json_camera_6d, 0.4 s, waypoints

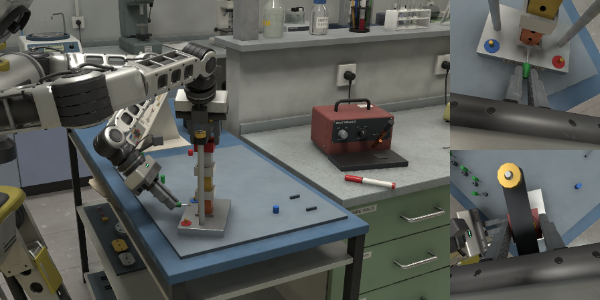R -46 -27 1191, 4 74 67, 99 5 -11, 44. L -129 127 1258, 69 71 16, -11 33 -94, 10. Base. Camera 607, 0 -94 -34
{"right": {"position": [-0.046, -0.027, 1.191], "rotation": [0.116, -0.672, 0.731, 0.992, 0.047, -0.115], "gripper": 0.044}, "left": {"position": [-0.129, 0.127, 1.258], "rotation": [0.717, -0.628, -0.303, -0.111, 0.326, -0.939], "gripper": 0.010}, "base": [0.000, 0.000, 0.000]}

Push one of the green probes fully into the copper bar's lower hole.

{"right": {"position": [-0.046, -0.022, 1.193], "rotation": [0.118, -0.668, 0.735, 0.992, 0.051, -0.113], "gripper": 0.035}, "left": {"position": [-0.112, 0.128, 1.258], "rotation": [0.722, -0.620, -0.309, -0.120, 0.328, -0.937], "gripper": 0.006}, "base": [0.000, 0.000, 0.000]}
